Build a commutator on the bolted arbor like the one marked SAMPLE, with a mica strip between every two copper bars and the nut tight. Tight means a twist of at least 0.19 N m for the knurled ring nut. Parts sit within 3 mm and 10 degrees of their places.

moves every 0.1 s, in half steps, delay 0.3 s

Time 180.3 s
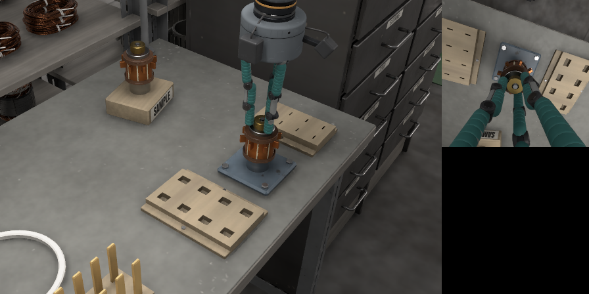C538 R525643451500600500541500409029e570535433

R501500502499388498500
R501500502500388500500
R501500502500390500500
R501500502500410500500
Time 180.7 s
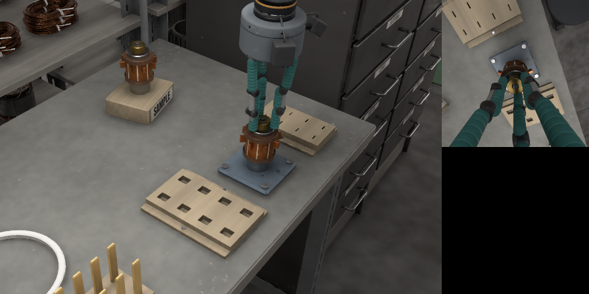C538 R525643451500600500598499479029e571534435

R500500500500436500500
R500500500502464499500
R501500502500486500500
hold
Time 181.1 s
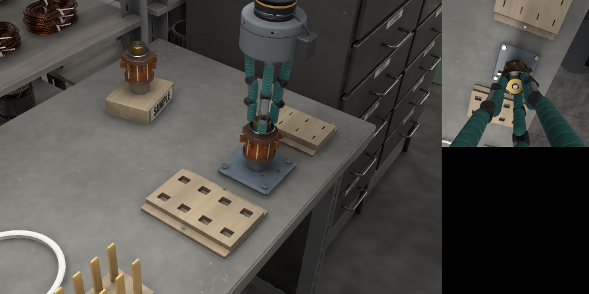C538 R525643451500600500588500548029e572534438

hold
R500500500500514500515
R500500500500530500508
R501500502500548500500
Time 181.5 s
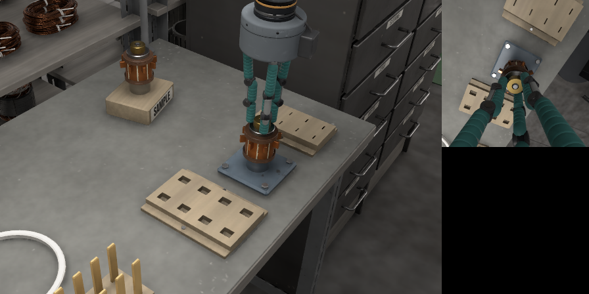C538 R525643451500600500583500556029e572534438

R500500500500560500500
R499500498502556499500
R499500498502538499463
R500500500500506500500
